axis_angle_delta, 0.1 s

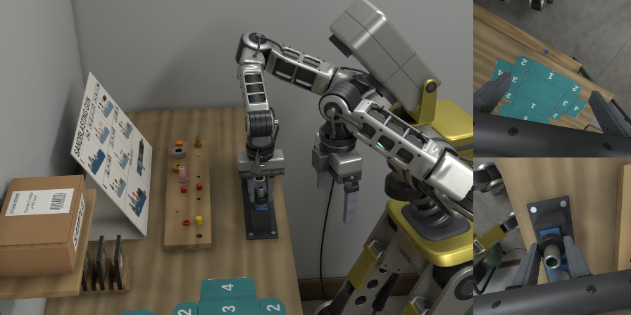R 360 -125 96, 0 0 -100, 97 -24 0, 33. L 350 270 355, 0 0 -100, 0 100 0, 110. Camera 891 1368 1244, -25 -80 -55, -95 32 -3

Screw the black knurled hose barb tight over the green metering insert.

right position: 0.0 0.0 0.0; rotation: 0.00 0.00 -1.00 3.0; gripper: 2.1
left position: 0.0 0.0 0.0
